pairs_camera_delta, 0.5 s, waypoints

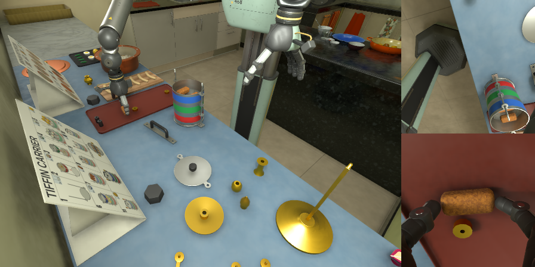R -363 -124 975, -3 75 67, -52 -58 63, 61, tips 0 -40 145, 23 102 129, 0 38 147, -23 102 129. L 210 -165 603, -2 74 67, -94 22 -27, 126, tips 0 85 139, 23 -84 140, 0 -84 140, -23 -84 140. Base. Camera 1456, 2 -75 -67

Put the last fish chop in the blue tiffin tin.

R: position x=+1 y=-7 z=-6 grip=-18 thumb thumb_x=+0 thumb_y=+4 thumb_z=-1 index index_x=+0 index_y=-7 index_z=+5 middle middle_x=+0 middle_y=-6 middle_z=-1 ring ring_x=+0 ring_y=-4 ring_z=+3 | L: position x=+0 y=+0 z=+0 rotation rx=+0.0 ry=+0.0 rz=+0.1 thumb thumb_x=+0 thumb_y=+0 thumb_z=-1 index index_x=+0 index_y=-1 index_z=+0 middle middle_x=+0 middle_y=+0 middle_z=+0 ring ring_x=+0 ring_y=+0 ring_z=+0 | base forward=+0 left=+0 turn_left=+0.0
